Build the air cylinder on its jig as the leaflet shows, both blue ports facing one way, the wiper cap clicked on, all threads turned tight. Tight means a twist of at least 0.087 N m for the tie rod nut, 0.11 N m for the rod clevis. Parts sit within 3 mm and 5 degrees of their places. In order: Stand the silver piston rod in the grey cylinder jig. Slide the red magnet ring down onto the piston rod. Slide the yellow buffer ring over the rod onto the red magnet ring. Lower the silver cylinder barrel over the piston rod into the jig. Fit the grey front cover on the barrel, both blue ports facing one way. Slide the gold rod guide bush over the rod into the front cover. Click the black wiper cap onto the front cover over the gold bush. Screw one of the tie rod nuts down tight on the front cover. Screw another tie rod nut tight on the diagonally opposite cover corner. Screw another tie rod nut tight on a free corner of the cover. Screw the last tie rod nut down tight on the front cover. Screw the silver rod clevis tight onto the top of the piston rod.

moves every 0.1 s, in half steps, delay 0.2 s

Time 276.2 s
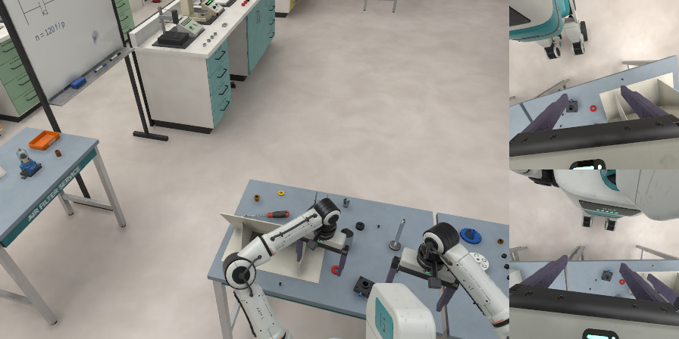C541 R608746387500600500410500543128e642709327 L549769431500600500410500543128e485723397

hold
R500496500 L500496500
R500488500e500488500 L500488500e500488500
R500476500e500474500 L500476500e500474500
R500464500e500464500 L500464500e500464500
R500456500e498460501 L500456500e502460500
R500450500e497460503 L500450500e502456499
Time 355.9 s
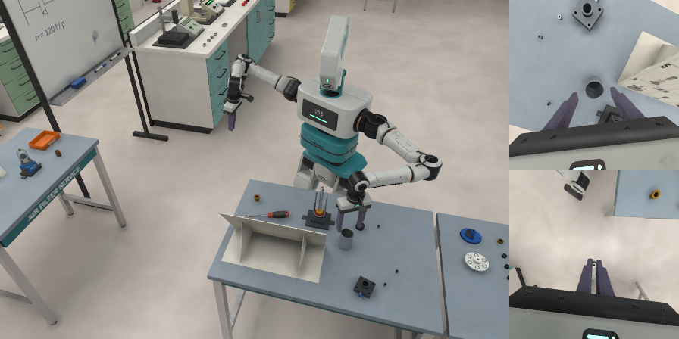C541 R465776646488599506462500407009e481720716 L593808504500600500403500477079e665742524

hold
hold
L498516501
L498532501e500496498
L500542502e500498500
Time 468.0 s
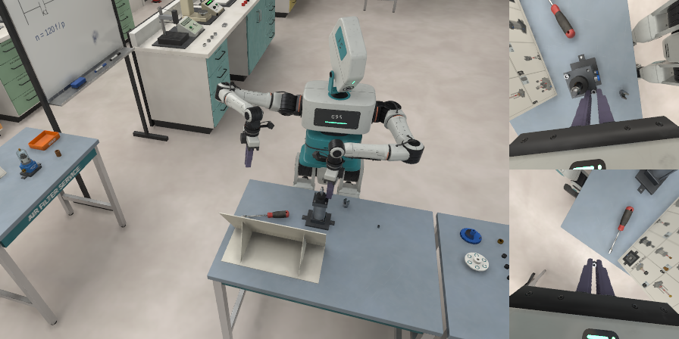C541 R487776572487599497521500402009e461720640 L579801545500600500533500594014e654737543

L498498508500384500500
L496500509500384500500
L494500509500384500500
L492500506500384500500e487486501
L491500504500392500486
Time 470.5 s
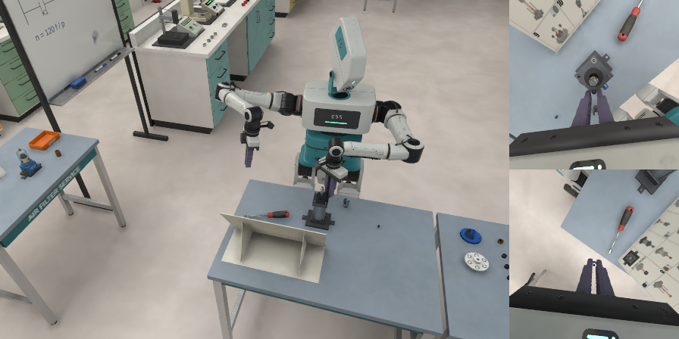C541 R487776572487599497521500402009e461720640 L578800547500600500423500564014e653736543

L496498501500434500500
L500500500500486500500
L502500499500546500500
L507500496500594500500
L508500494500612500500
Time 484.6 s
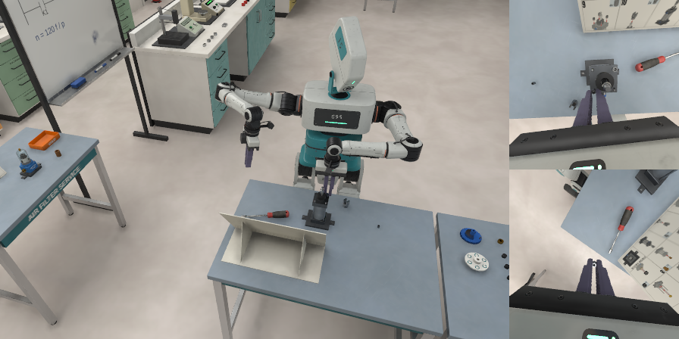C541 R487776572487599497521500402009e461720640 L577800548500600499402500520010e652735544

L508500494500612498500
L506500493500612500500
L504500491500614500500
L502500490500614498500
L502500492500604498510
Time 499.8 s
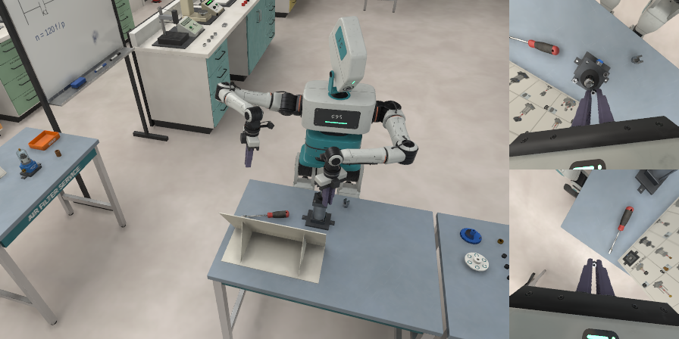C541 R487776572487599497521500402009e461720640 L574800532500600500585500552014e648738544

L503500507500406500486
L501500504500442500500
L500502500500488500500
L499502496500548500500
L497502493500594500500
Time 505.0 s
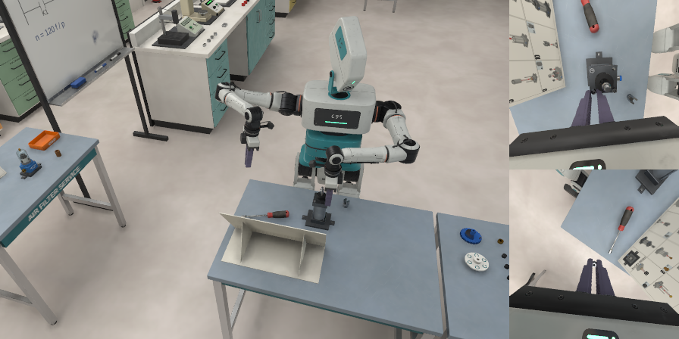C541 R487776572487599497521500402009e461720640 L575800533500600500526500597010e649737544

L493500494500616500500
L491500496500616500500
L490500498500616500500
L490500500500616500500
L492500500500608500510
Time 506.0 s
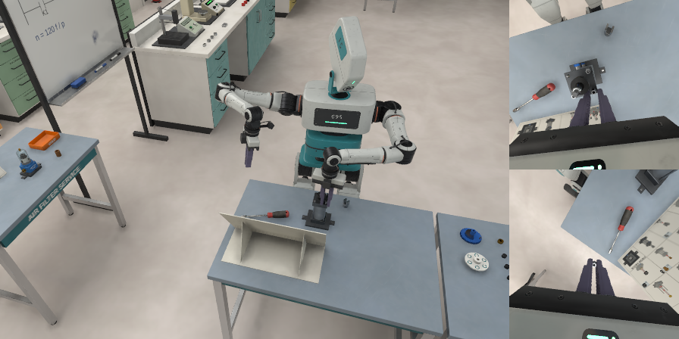C541 R487776572487599497521500402009e461720640 L572800532500600500593500463020e646738544

L510500502500384500500
L507500504500384500500
L507500506500384500500
L504500507500384500500
L504500507500392500486
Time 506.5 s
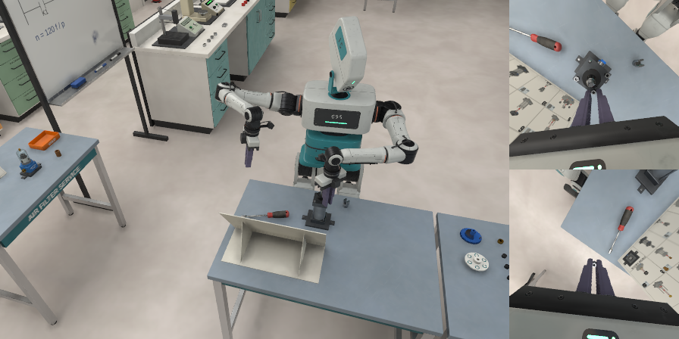C541 R487776572487599497521500402009e461720640 L574800532500600500580500560014e648738544

L503500505500434500500
L500500500500486500500
L499500498500546500500
L497500493500594500500
L496500493500614500500
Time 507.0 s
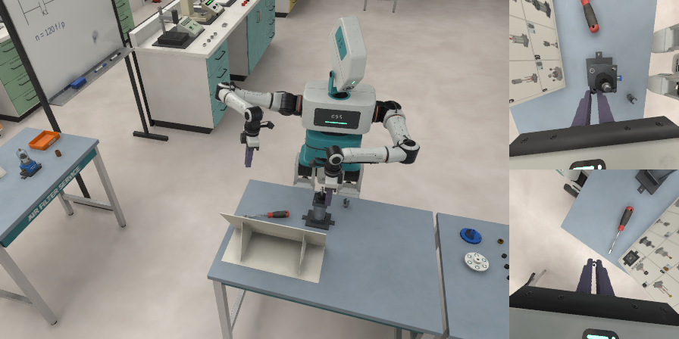C541 R487776572487599497521500402009e461720640 L575800533501600500521500598010e649738544

L493500494500616500500
L491500496500616500500
L490500498500616500500
L490500500500616500500
L492500500500608500510
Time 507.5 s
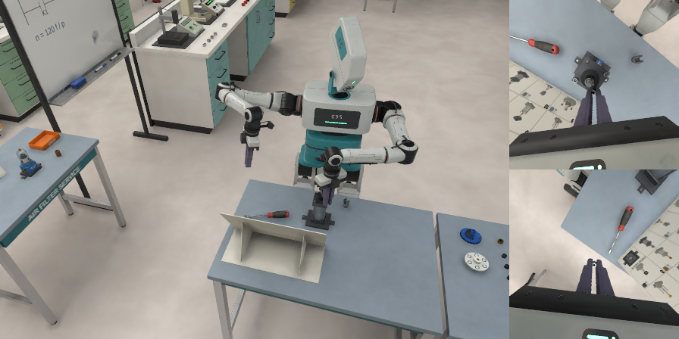C541 R487776572487599497521500402009e461720640 L574800532500600499594500534009e648738544

L494500501500566500505
L498500500500522500500
hold
L500500500
hold
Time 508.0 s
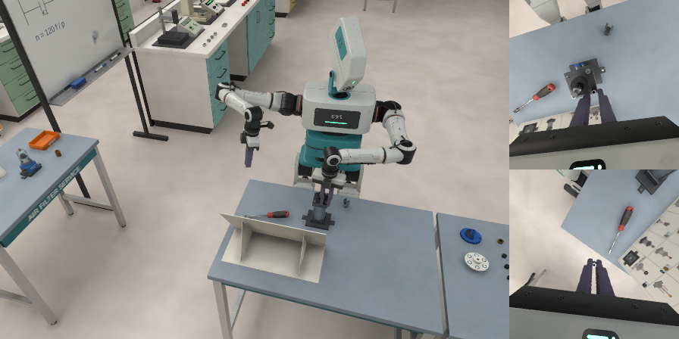C541 R487776572487599497521500402009e461720640 L572800532500600499592500461019e646738544

hold
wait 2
L504500499500450500500
L508500500500400500500
L510500500500386500500
L510500502500384500500
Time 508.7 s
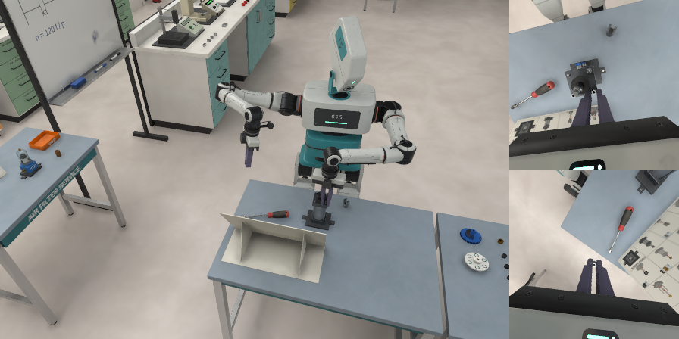C541 R487776572487599497521500402009e461720640 L572800532500600499597500476014e646738544

L507500504500384500500
L507500504500384500500
L505500505500384502500
L503500507500392502486
L503500507502434500500
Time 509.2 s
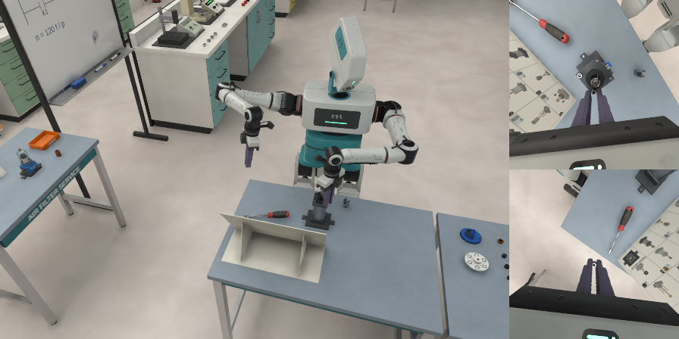C541 R487776572487599497521500402009e461720640 L575800532501600499565500576014e648738544

L501500502502486500500
L499502496500546500500
L497502493498594500500
L496502493500612500500
L493502494500616500500
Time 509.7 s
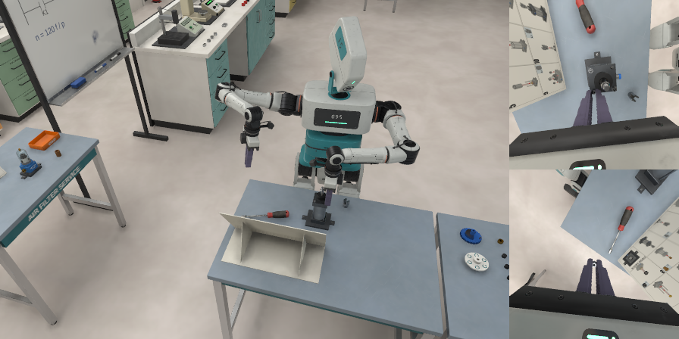C541 R487776572487599497521500402009e461720640 L575800533500600500543500590010e649738544

L491502496500616500500
L490502498500616500500
L490502500500616500500
L492500500500608500510
L494500501500566500504
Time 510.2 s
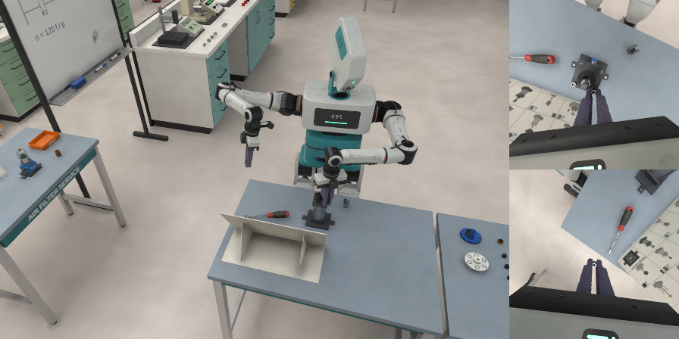C541 R487776572487599497521500402009e461720640 L573800532500600500600500501010e646739544

L498500500500514500500
L502500499500454502500
L506500499500406502500
L508500500500388500500
L508500502500384500500
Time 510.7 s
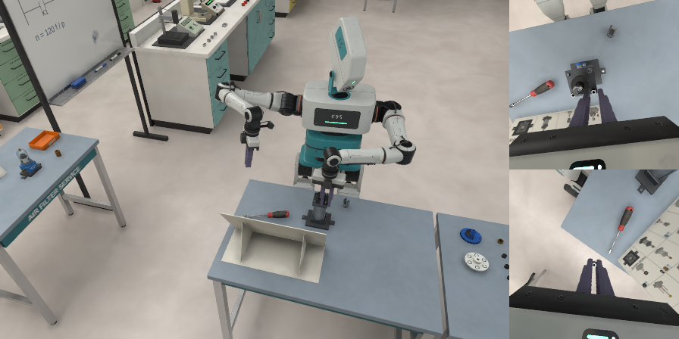C541 R487776572487599497521500402009e461720640 L572800532500600500597500477020e646739544

L507500504500382500500
L507500506500384500500e508490500
L506500508500384500500
L504500507500392500486
L503500505500434500500
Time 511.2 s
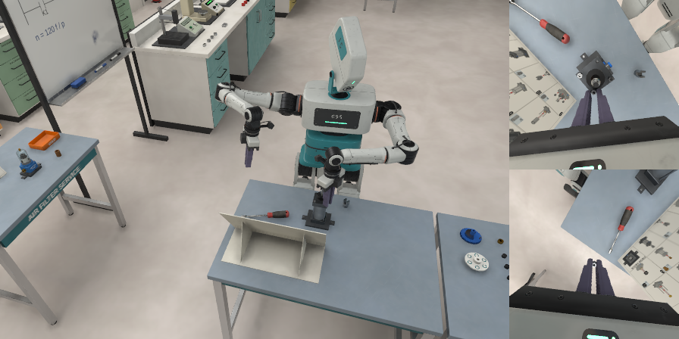C541 R487776572487599497521500402009e461720640 L574800532500600500565500576014e649738544

L502500500500486500500
L499500496500546500500
L497500493500594500500
L496500493500614500500
L493500494500616500500
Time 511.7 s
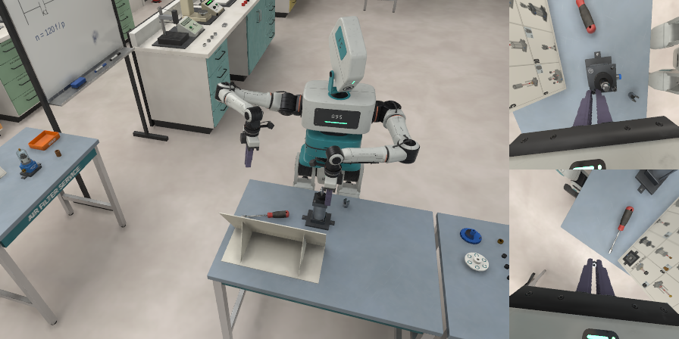C541 R487776572487599497521500402009e461720640 L575800533500600500534500594010e649737544

L493500496500616500500
L491500496500616500500
L490500498500616498500
L492500500500608500510
L494500501500566500504
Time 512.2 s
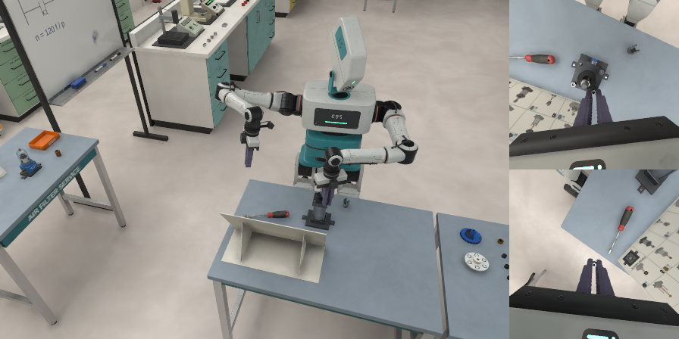C541 R487776572487599497521500402009e461720640 L573800532500600500600500501010e647738544

L498500500500522500500
hold
hold
hold
hold
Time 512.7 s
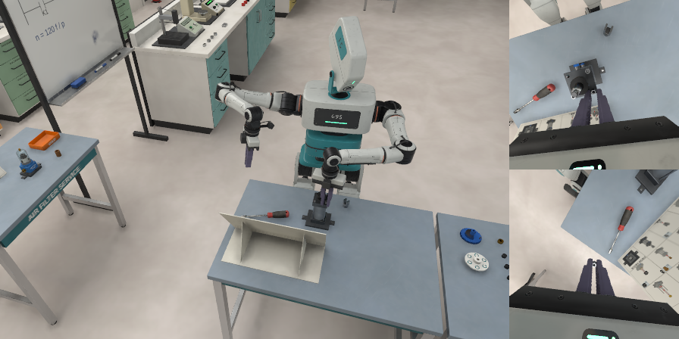C541 R487776572487599497521500402009e461720640 L572800532500600500592500461014e646738544

hold
L502500499498450500500
L506500499498400500500
L510500500500386500500
L510500502500384502500
L507500504500384502500
L507498506502384500500
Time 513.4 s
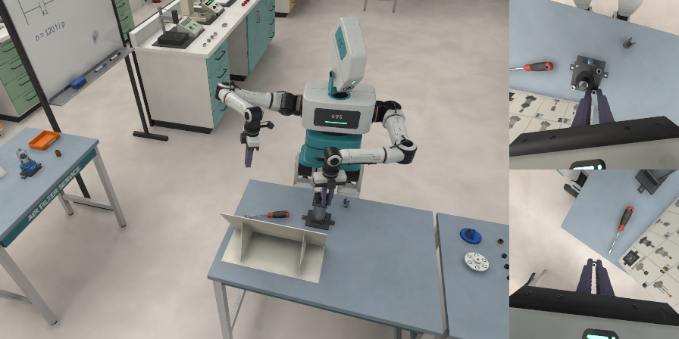C541 R487776572487599497521500402009e461720640 L573800532501600500598500519014e647738544

L506500508502384500500
L504500507500392500486
L501500504500434500500
L500500500500486500500
L499500498500546500500
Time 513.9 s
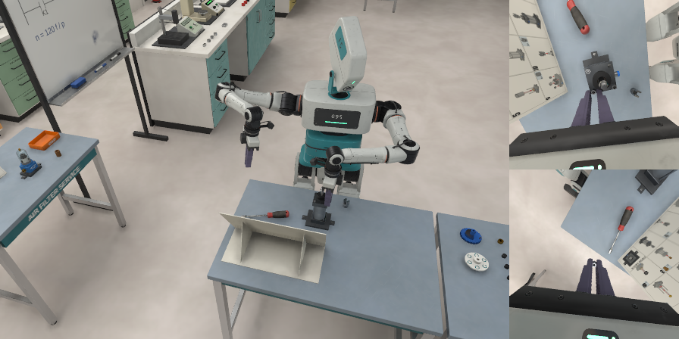C541 R487776572487599497521500402009e461720640 L575800533500600500522500598014e649738544

L497500493500594500500
L496500493500612500500
L493500494500616500500
L491500496500616500500
L490500498500616500500
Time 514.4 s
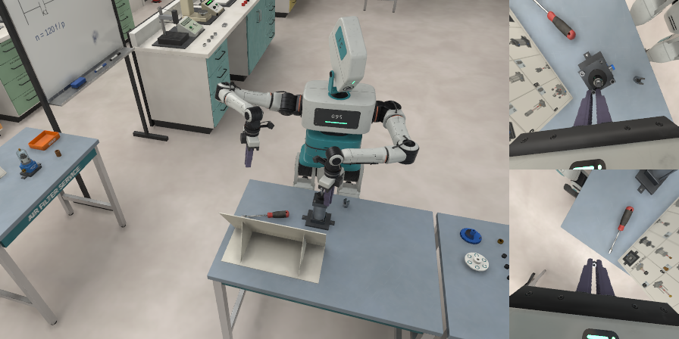C541 R487776572487599497521500402009e461720640 L574800532500600500578500563009e648738544

L490500500500616500500
L492500500500608500510
L494500501500566500505
L498500500498514500500
L504500499500454500500
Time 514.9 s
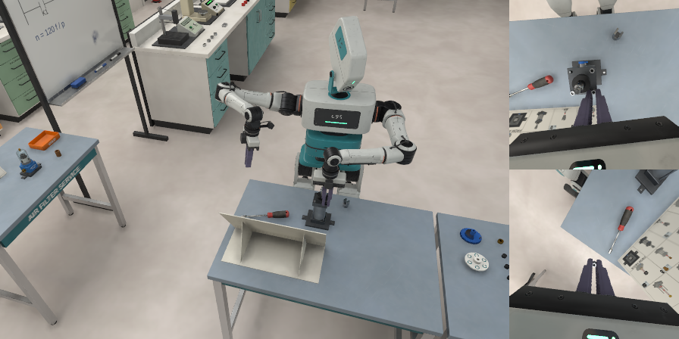C541 R487776572487599497521500402009e461720640 L572800532500600500596500470009e646738544

L508500500500406500500
L508500500500386500500
L508500500500384500500
L507500504500384500500
L507500506500384500500
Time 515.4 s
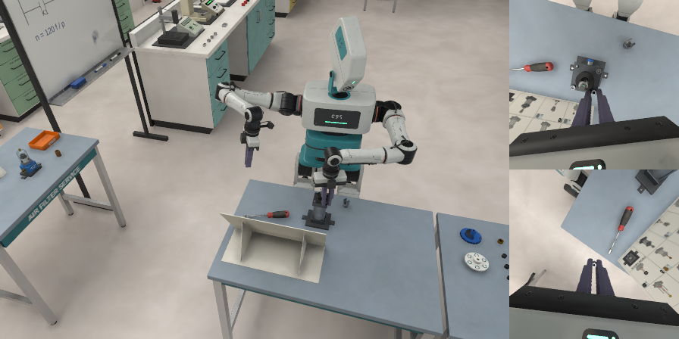C541 R487776572487599497521500402009e461720640 L573800532500600500598500520014e647738544

L506500508500384500500
L504500507500392500486
L501500504500434500500
L500500502500486500500
L499500498500546500500
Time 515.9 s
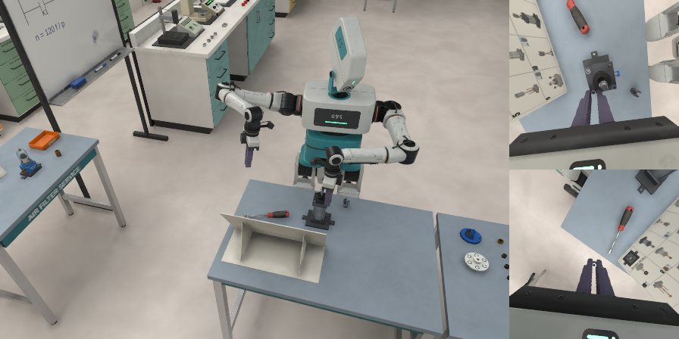C541 R487776572487599497521500402009e461720640 L575800533500600500522500598012e649738543

L497500493500594500500
L496500493500614500500
L493500494500616500500
L493500496500616500500
L490500498500616500500
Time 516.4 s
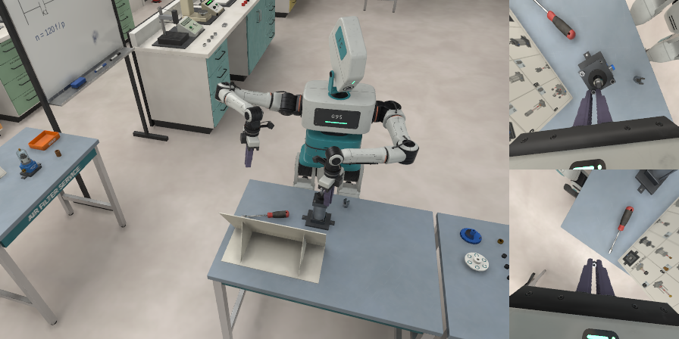C541 R487776572487599497521500402009e461720640 L575800532500600500570500571010e648738544

L490500500500616500500
L492500500500608500510
L494500501500566500504
L498500500500522500500
L498500500
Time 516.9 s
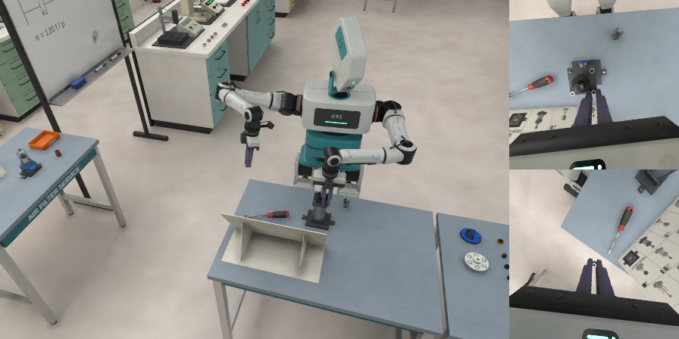C541 R487776572487599497521500402009e461720640 L572800532500600500595500470010e646739544

hold
hold
hold
hold
hold
L504500499500450500500
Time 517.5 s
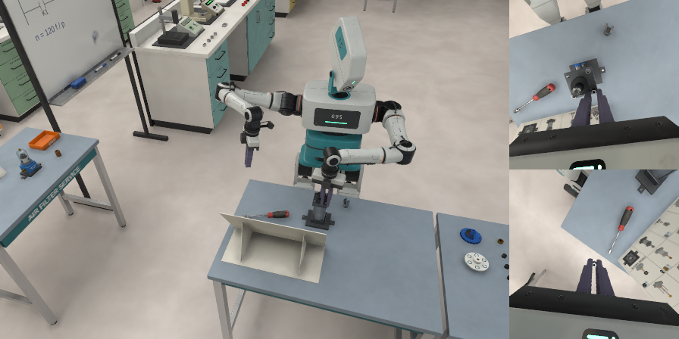C541 R487776572487599497521500402009e461720640 L572800532500600500592500461014e646739544

L509500498500400500500
L510500500500386500500
L510500502500384500500
L507498504500384500500
L507498504500384502500
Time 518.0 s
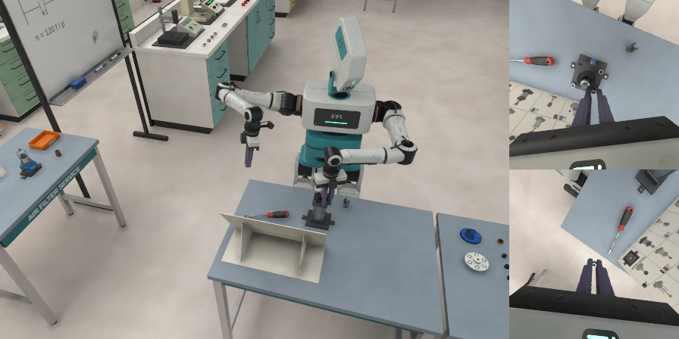C541 R487776572487599497521500402009e461720640 L574800532500600500595500530014e647739544

L507500506500384502500e508490500
L504500507500392500486e506492499
L503500505500434500500
L500500502500486500500
L499504498500546500500
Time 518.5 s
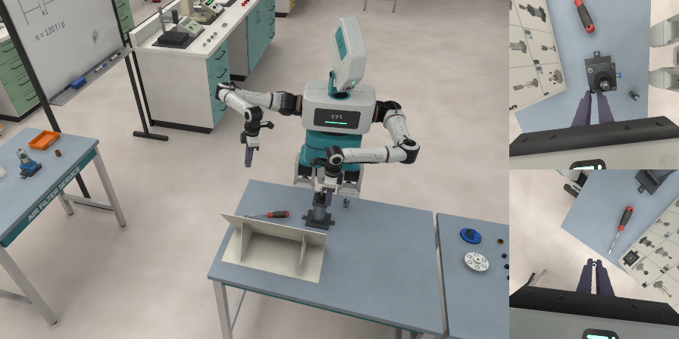C541 R487775572487599497521500402009e461720640 L575800533500600499522501598014e649737544

L496500493500594500500
L496500493500612500500
L493500494500616500500
L493500496500616500500
L490500498500616500500
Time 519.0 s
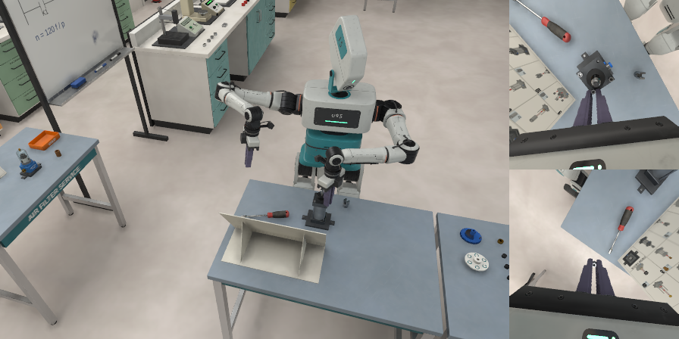C541 R487776572487599497521500402009e461719640 L574800532500600500578500563010e649738543

L492500500500616500500
L491500502500608500510
L496500501500566500504
L500500500500514500500
L504500499500454500500
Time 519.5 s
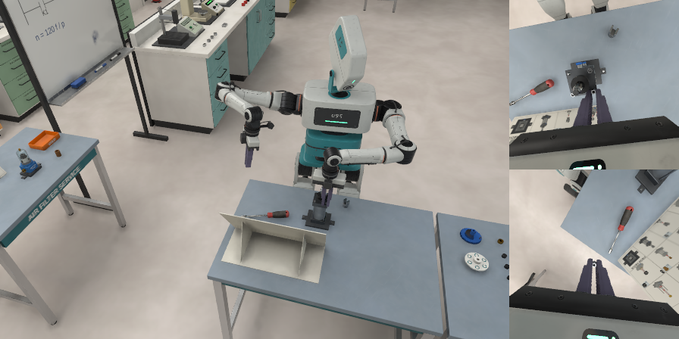C541 R487776572487599497521500402009e461719640 L572800532500600500594500465010e646738544

L506500499500406500500
L508498500500386500500
L510498502500384500500
L507500504500384500500
L507500506500384500500
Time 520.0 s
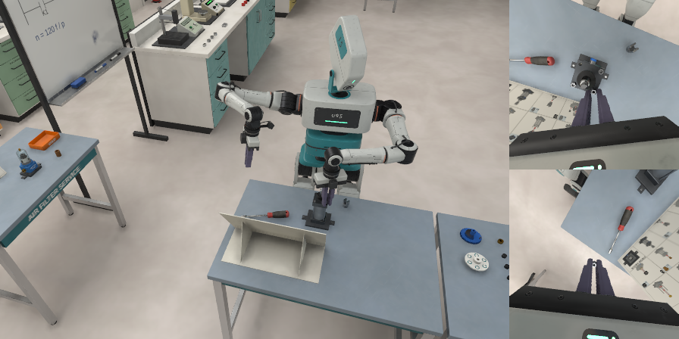C541 R487776572487599497521500402009e461719640 L574800532500600500595500531014e647738544

L504500507500384500500
L504500507500392500486
L503500505500434500500
L500500500500486500500
L497500495500546500500
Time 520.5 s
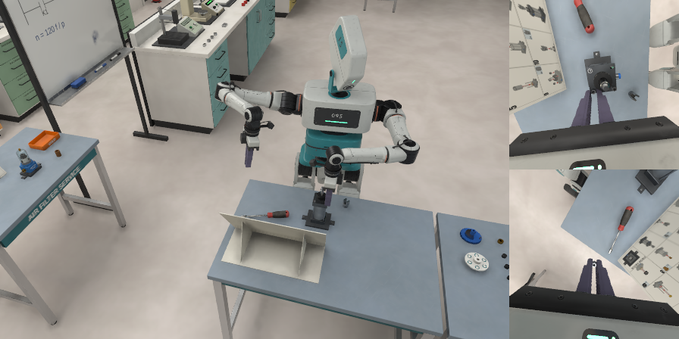C541 R487776572487599497521500402009e461719640 L575800534500600500522500598014e649738543

L496500493500594500500
L494500492500614500500
L493500494500616500500
L493500496500616500500
L490500498500616500500
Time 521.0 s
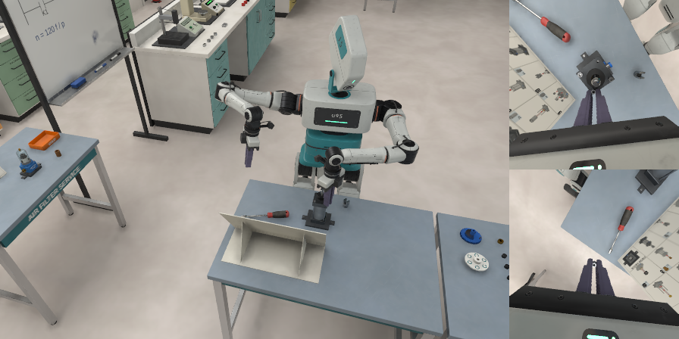C541 R487776572487599497521500402009e461719640 L574800532501600500584500554009e648738544

L490500500500616500500
L491500502500608500510
L496500501500566500505
L498500501500522500500
hold
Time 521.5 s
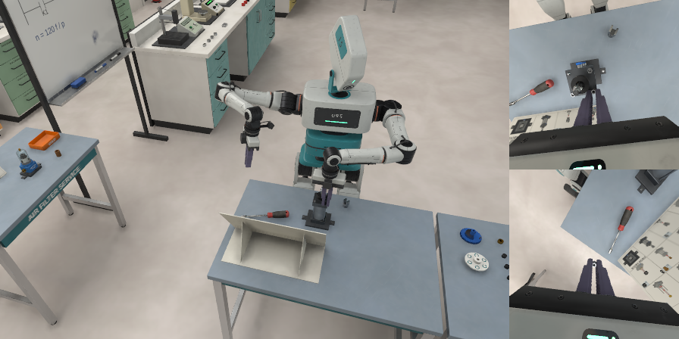C541 R487776572487599497521500402009e461719640 L572800532500600500594500465009e646738544

L500500500
hold
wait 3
L504500499500450500500
L508500500500400500500
L510500500500386500500
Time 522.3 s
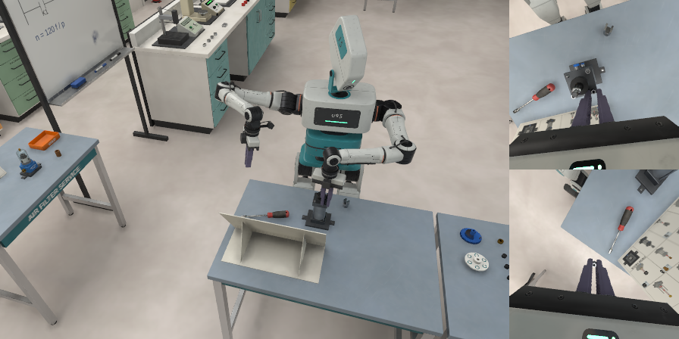C541 R487776572487599497521500402009e461719640 L572800532500600500592500461014e646738544

L508500500500384502500
L507500504500384502500
L507500506500384500500
L506500508502384500500
L504500507500392500486
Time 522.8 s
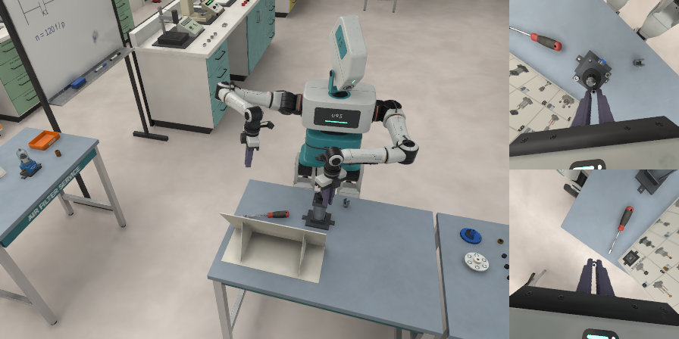C541 R487776572487599497521500402009e461719640 L574800532500600499580501560014e649738543

L501500504500434500500
L500500500500486500500
L499500496500546500500
L497500493500594500500
L496500493500612500500
